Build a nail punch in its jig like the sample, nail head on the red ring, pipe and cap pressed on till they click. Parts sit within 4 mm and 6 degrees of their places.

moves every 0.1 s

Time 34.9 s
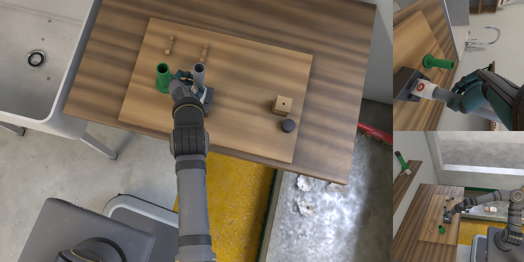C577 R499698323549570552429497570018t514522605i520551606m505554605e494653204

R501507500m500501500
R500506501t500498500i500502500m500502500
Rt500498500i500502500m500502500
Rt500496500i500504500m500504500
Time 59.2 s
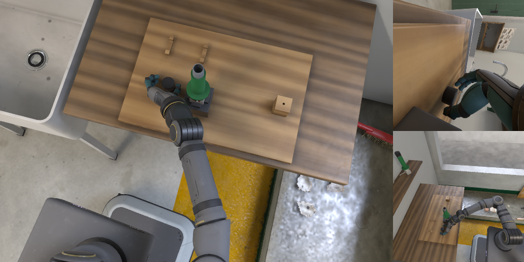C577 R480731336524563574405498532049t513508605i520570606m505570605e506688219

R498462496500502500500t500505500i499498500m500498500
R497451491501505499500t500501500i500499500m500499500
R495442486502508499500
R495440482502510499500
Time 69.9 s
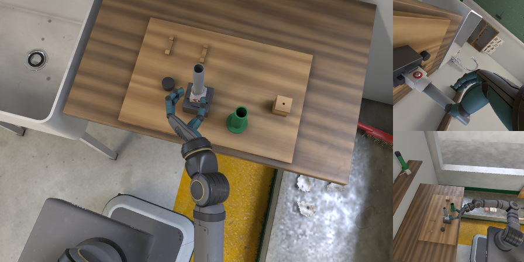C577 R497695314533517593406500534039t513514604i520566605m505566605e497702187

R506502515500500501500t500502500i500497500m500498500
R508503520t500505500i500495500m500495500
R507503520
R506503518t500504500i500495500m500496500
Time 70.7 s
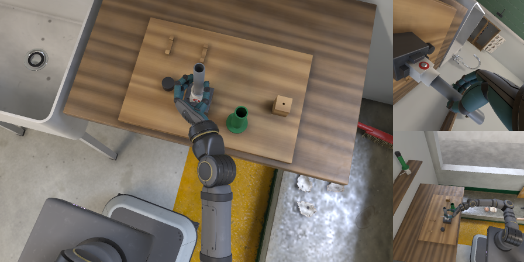C577 R501697323533517593406500534023t513521604i521556605m505557605e501702196

Rt500504500i499499500m500496500
Rt500499500i499501500m500495500
Rt500503499i499498499m500499499
Rt501508498i500495499m500498499
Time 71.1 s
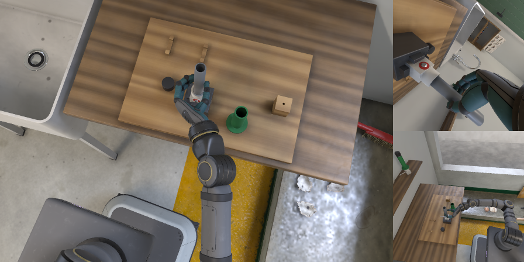C577 R501697323533517593406500534022t513520605i520555605m505555605e501702196

Rt501511498i500494499
Rt501509498i500495499
Rt500508498i499495499m500497499
hold
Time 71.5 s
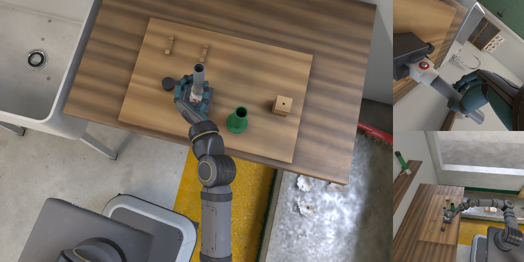C577 R501697323533517593406500534021t513522604i520555606m506556605e501702196

R500498501
R500490501
R500481501
R500472500499500502500
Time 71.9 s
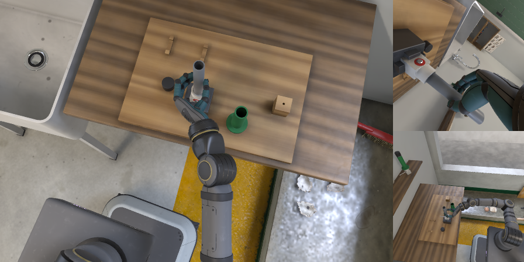C577 R501693323533517593406499534021t513522604i520555606m506556605e501700196

R500469500498500505500
R501476500497500510500
R501487501496500516500
R501497501495500520500
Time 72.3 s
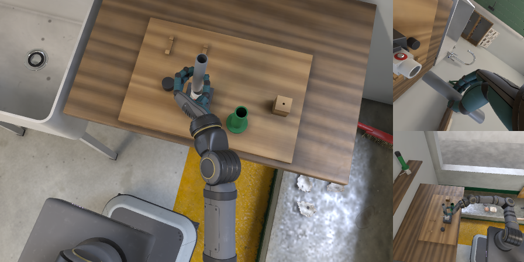C577 R501686323530525592407489534021t512522604i520555606m506556605e502694197

R502500501495500522500
R502500501495500523500
R502500501495500523500
R502500501495500523500
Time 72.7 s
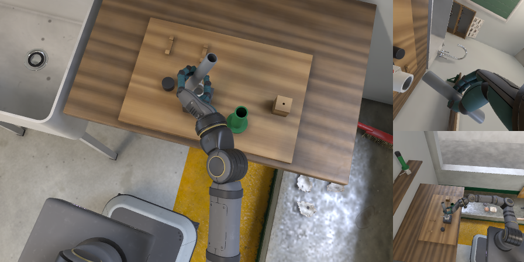C577 R501687323522537590413466535021t512522604i520555606m506556605e503695198

R502501501495500523500
R502501501494500523500
R502501501494500523500
R502500501494500523500
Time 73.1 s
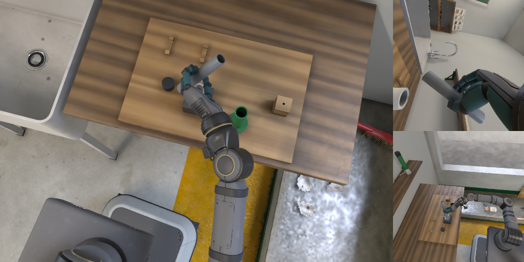C577 R501687323510548587425446538021t512522604i520555606m506556605e503696199

R501500500495500523500t502508499
R501500500495500523500
R501500501495500523500
R501500501494500523500
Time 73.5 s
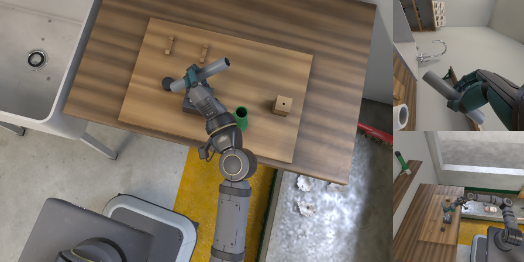C577 R501688323496553584442430542021t513522605i520555606m506555605e503697200

R501500501494500523500
R501500501494500523500
R500500501494500522500
R500500501495500522500
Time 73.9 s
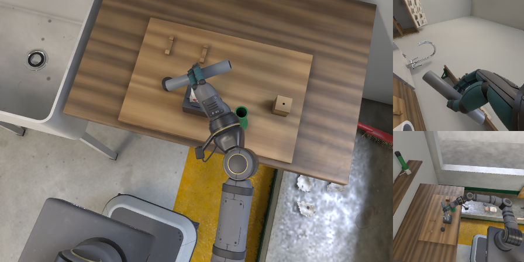C577 R501688323481556581463420547021t513522605i520555606m506555605e503697200

R500500501495500523500
R501500501495500523500
R501500501494500523500
R501500501494500523500
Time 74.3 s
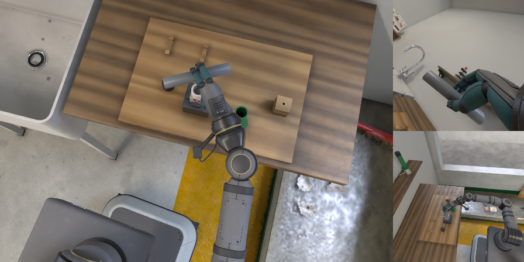C577 R501688323466554577485416552021t513522605i520555606m506555605e503698201

R500500501494500523500
R500500501494500523500
R500501501494501522500
R500501501495501523500
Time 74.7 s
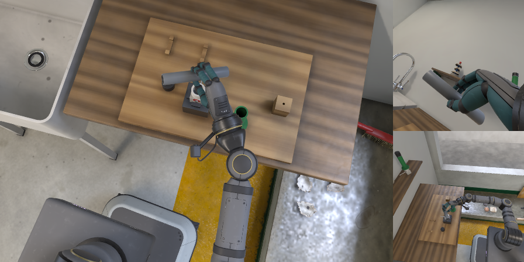C577 R500688323452547574508419557021t513522605i520555606m506555605e503698200

R500501500495500523500
R501501500495500523500
R501502500494500523500
R501502501494500523500
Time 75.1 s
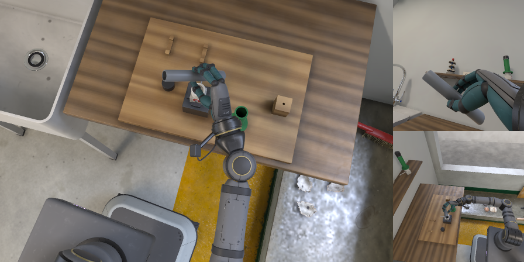C577 R500688323441537572530427562021t513522605i520555606m506555605e503699200

R501502501494500523500
R501502501495500523500
R501503501494500523500
R501503501494500523500
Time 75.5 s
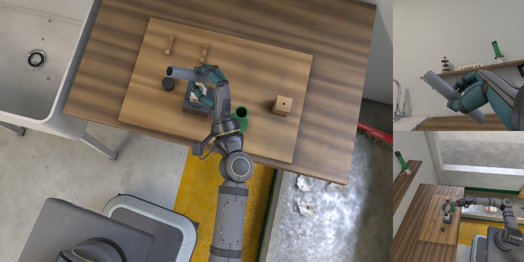C577 R500688323432524570548442566021t513522605i520555606m506555605e502700199

R502502501494500522500
R502503501495500522500
R503503500495501523500
R502503500495500523500
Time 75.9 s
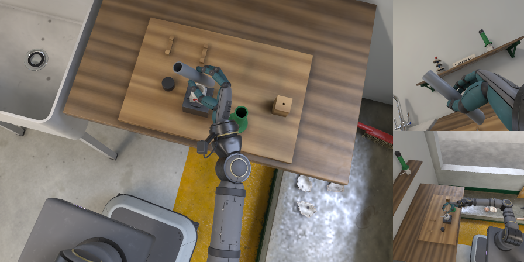C577 R501689323428509569561461569021t513522605i520555606m506555605e502700198

R503503500494500523500t500508498
R502504501494500523500
R502504501494500522500
R502503501495500521500
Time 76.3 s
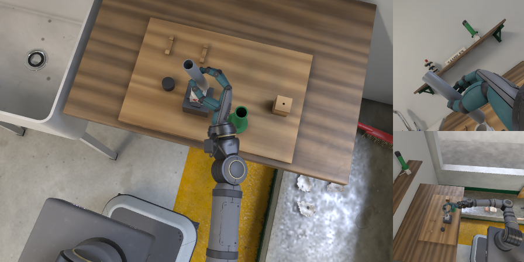C577 R502689323427494568568483571021t512522605i520555606m506555605e502700197

R502503501495500520500
R502502500496501516500
R501502500497500512500
R500501500498500506500
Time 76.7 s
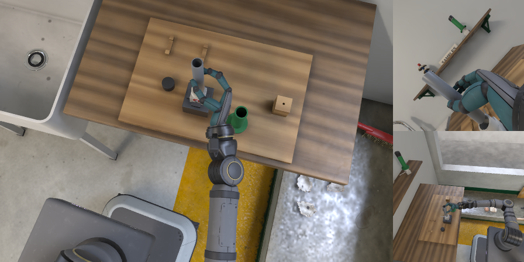C577 R502690323430483569570499571020t512522605i520555606m506555605e501700196

hold
R500500501
hold
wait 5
R500501500500500501500
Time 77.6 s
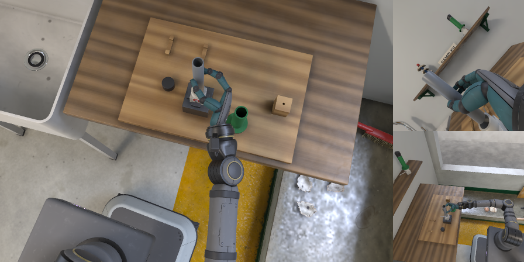C577 R502690324430483569570500571020t512522605i520555606m506555605e501700196

R500503500
R500506500
R500507500500500501500
R500507500
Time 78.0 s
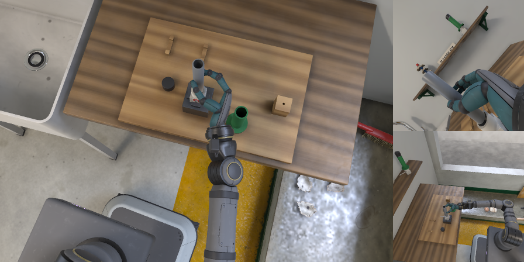C577 R502692323430482569570501571020t512522605i520555606m506555605e501701196

R500507500
R500507500
R500507500
R500507501t501504499i500497499m500498499
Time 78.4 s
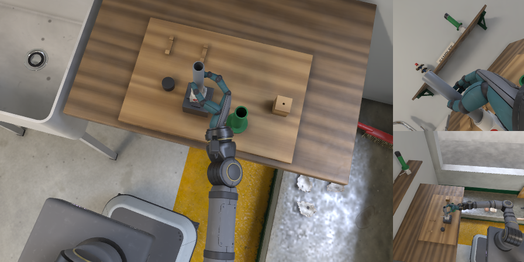C577 R502694323430482569570501571021t512522605i520555606m506555605e501703196

R500507501t501500500i500499500m500499500
R500507501t500499500i500501500m500501500
R500507500t500499500i500502500m500502500
R500505500t500498500i500503500m500503500
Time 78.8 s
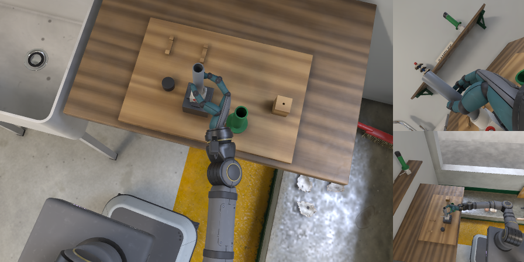C577 R502697323430482569570501571024t512520605i520556606m506557605e501704196

Rt500497500i500503500m500503500
Rt500492500i500509500m500508500
Rt500494500
hold
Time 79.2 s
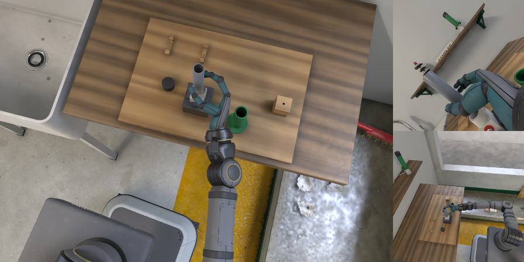C577 R502697323430482569570501571038t512514605i520564606m506564605e500705196

hold
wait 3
R508502493
R515503484500500499500t500498500i500502500m500502500
R516498472500499494500t500496500i500504500m500504500
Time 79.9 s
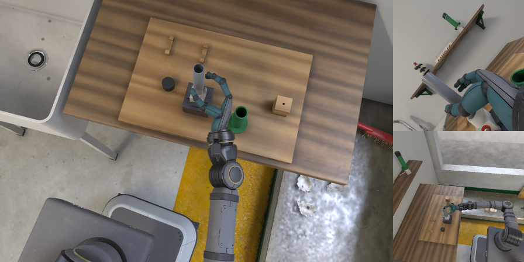C577 R504698321430482569570501571040t512513605i520566606m506565605e500704195

R510492465500498487500
R503489468500497481500
R501490477501496478500
R501494488501496477500
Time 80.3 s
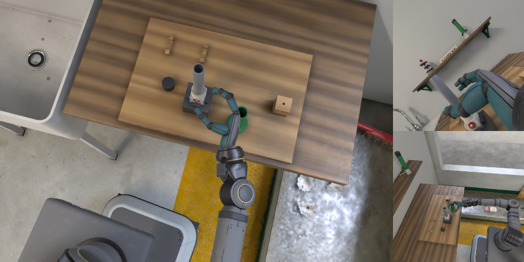C577 R506695310426495567567489573047t512510605i520569606m506569605e498696187

R503497495501496476500
R503499498501496476500
R503499498501496476500
R503499498501496476500
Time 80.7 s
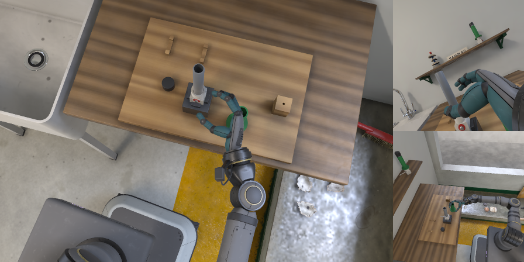C577 R507695309425516564558470576047t512509605i520569606m506569605e499692187

R503499498501496476500
R503499499500496476500
R503500499500496476500
R503500499500496476500
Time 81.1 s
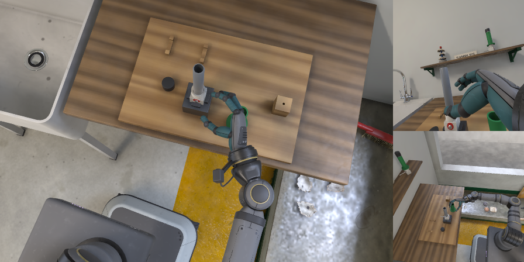C577 R508696308429537561544455578047t512509605i520569606m506569605e499688189

R503499498501496476500
R503499498501496476500
R502499498501496476500
R502500498501497476500
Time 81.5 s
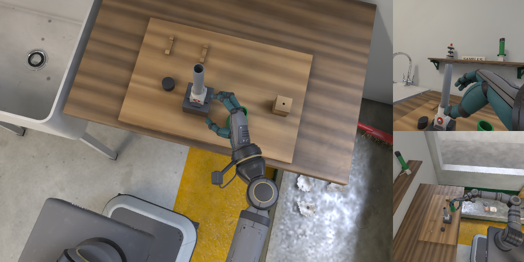C577 R510696307440555558525445579047t512509605i520569606m506569605e499684189

R502500499501497476500
R502500498501496476500
R502500498500496476500
R502501498500496476500
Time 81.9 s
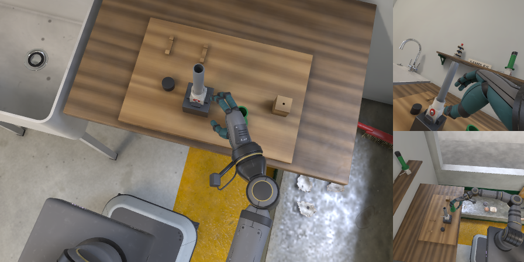C577 R511697306455570556505439579047t512509605i520569606m506569605e499681189

R501501498501496476500
R501501498501496476500
R501501497501496476500
R500501497500497476500
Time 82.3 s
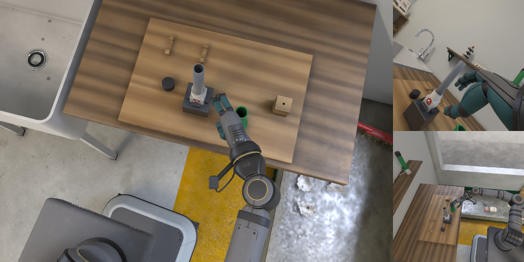C577 R512698305475579555484440579047t512509605i520569606m506569605e498677189

R500502496501497476500
R499503495501496476500
R500503495501496476500e495496492
R499503494500496476500e494495491
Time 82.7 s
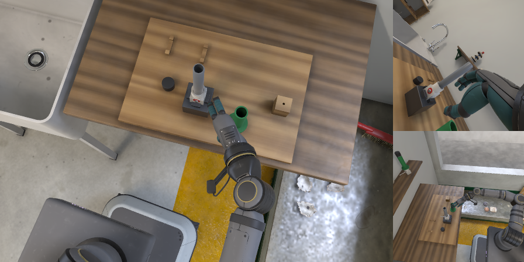C577 R513699303496583555465447577047t512509605i520569606m506569605e496675186

R498503494500496476500
R498504493500496476500
R497505492501496476500
R497505492501496476500
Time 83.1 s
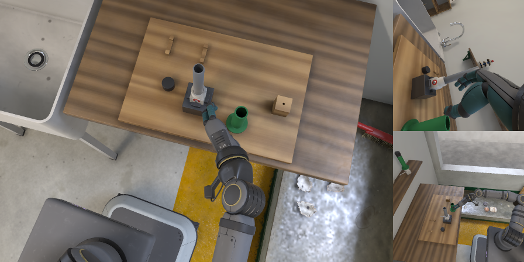C577 R513700301517581555448460575047t512509605i520569606m506569605e494673183

R497506491501496476500
R497506491501496476500
R497507490500497477500
R497506490500497477500
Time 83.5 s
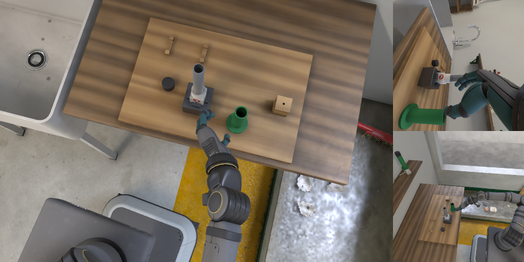C577 R512702297537573557435476572047t512509605i520569606m506569605e490671179

R497506491500496477500
R497506491501496477500
R498507493501496479500
R502509498501498485500
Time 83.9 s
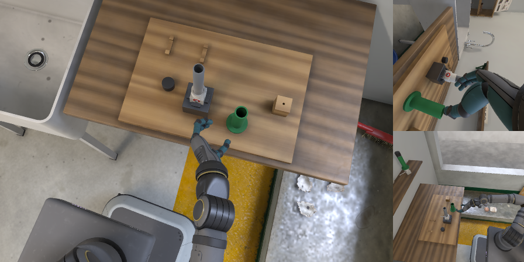C577 R512703294553561560428494569047t512509605i520569606m506569605e486669175

R506510505500499491500
R507508507
hold
hold
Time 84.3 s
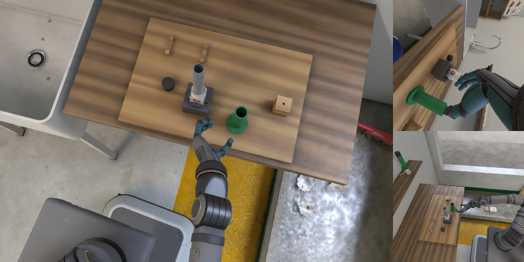C577 R514706295557556560427500569047t512509605i520569606m506569605e487668176

hold
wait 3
R506506508
R513513515
R522521524
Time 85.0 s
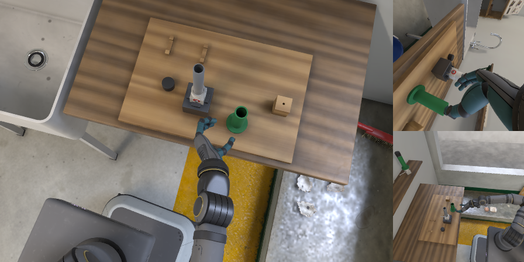C577 R515707297557556560427500569047t512509605i520569606m506569605e489668178

R525524528t500504500i500498500m500497500
R524523526t500506500i500495500m500495500
R519519522500500499500
R515515517t500505500i500495500m500495500
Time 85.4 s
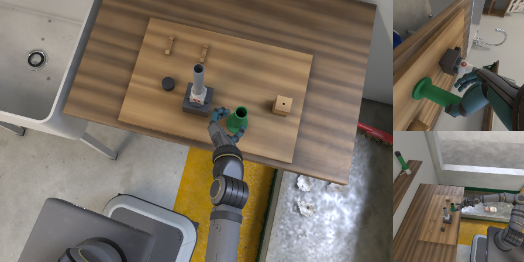C577 R523715306557556560427500569039t512514605i520566606m506565605e496673187

R512511513t500505500i500494500m500495500
R508507509i500494500m500495500
Rt500505500i500494500m500495500
Rt501500500i500494500m500495500
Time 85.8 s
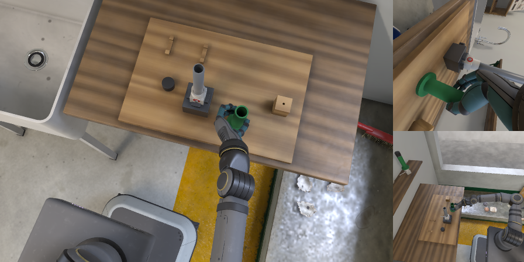C577 R527718309557556560427500569030t512517605i520560606m506560605e499676190

Rt501503499i499498499m500499499
Rt501509498i499496499m500498499
Rt501516496i499495498m499496498
hold
